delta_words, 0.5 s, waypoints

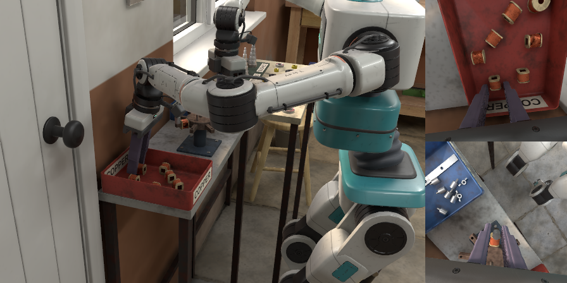R 51 520 1248, 1 100 0, 47 -1 -88, 22. L -172 595 1051, -19 98 6, -29 0 -96, 32. Base. Camera 619, 2 44 90, 100 -4 0

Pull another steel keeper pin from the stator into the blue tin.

R up 5 close 22 L right 1 up 23 B500500500
